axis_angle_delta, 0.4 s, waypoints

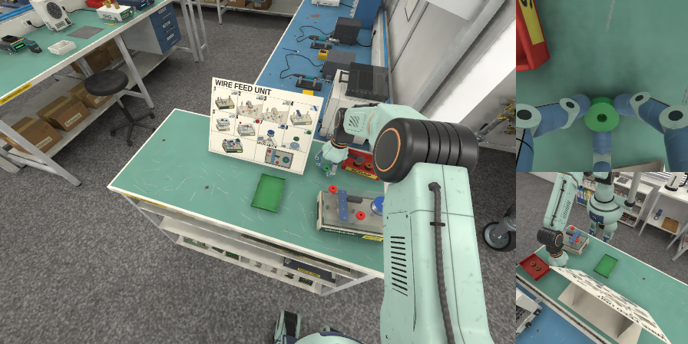R 607 119 837, 0 0 -100, -72 69 0, 26, tips 0 -21 146, 18 10 146, -19 11 146. Base. Camera 41 232 1525, 55 18 -82, 31 -95 0

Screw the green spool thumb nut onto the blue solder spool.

position: 0.0 0.0 1.2; gripper: 1.1; thumb: 0.0 1.2 -0.5; index: -1.7 -0.9 -0.9; middle: 1.6 -0.9 -0.7
